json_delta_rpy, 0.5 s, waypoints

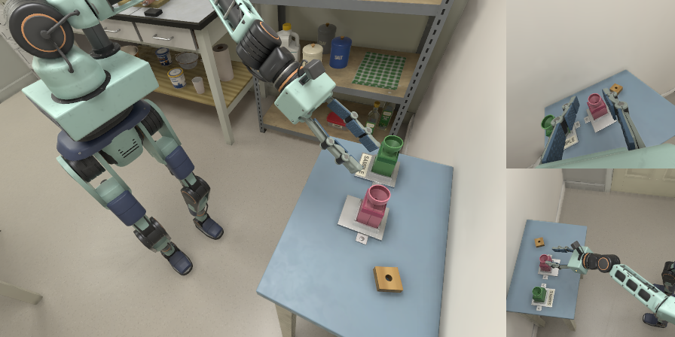R 685 213 200, 85 -3 -53, -4 -100 0, 56. Base. Camera 776 -150 594, -46 43 -78, 77 63 -12

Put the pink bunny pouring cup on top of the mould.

{"arm": {"position": {"x": -15.0, "y": 0.5, "z": 23.0}, "rotation": {"roll": 0.1, "pitch": -0.2, "yaw": -0.2}}, "base": {"forward": -0.1, "left": 0.2, "turn_left": 0.0}}
